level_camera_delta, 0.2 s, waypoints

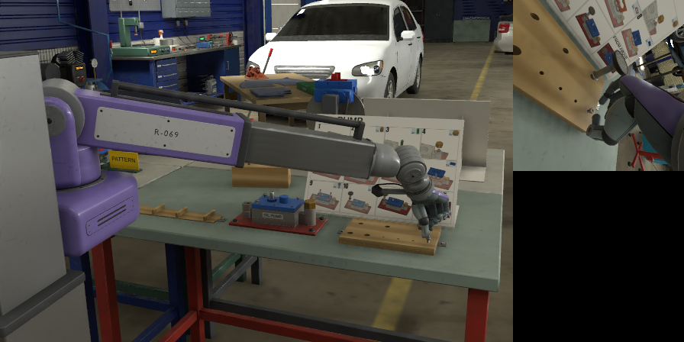R 403 524 1282, 23 96 -12, 46 1 89, 8, tips 17 29 104, 18 67 105, 6 36 86, -8 31 79, -18 32 70. Base. Camera 563, -1 27 96, 100 3 0

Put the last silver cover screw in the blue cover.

R500501500500500500499t500500500i500500500m500501500r500500500l500501500 B500500500
